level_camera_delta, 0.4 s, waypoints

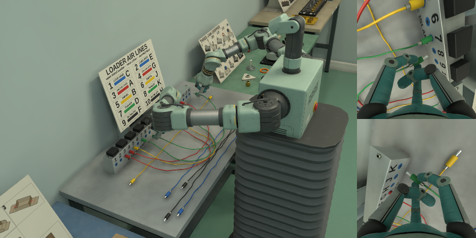R 52 1098 1970, -33 92 20, 79 39 -48, 19, tips 0 28 102, 12 4 144, -11 3 144. L -166 1095 1575, -36 93 9, -89 -37 28, 18, tips 0 -27 99, 8 0 142, -15 -5 145. Base. Camera 1160, -3 54 84, 100 5 0

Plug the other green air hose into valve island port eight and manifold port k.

R484511508500498500485t500500499i484498492m515499492 L486512511501502500485t500500500i487501493m512502495 B500500500
